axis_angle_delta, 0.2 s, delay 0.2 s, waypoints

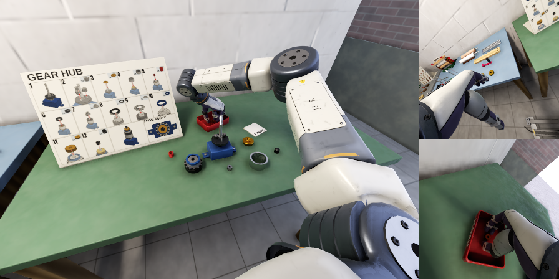R 621 -423 869, 7 -1 -100, -17 -98 0, 23, tips 15 28 124, 24 65 125, 6 67 125, -10 41 61, -22 40 56. L 376 499 1089, 0 0 -100, -100 0 0, 96, tips 15 12 123, 21 -106 124, 4 -106 125, -13 -107 122, -28 -104 102. Base. Head -36 41. Camera 119 -49 1292, 62 -44 -65, -58 -81 0

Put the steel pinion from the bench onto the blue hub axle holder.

right position: -0.1 0.1 5.8; gripper: 2.8; thumb: 0.0 -0.1 0.0; index: 0.0 0.2 0.0; middle: 0.0 0.2 0.1; ring: 0.0 0.0 0.2; little: 0.1 0.0 0.2
left position: 0.0 0.0 0.0
base: 0.0 0.0 0.0
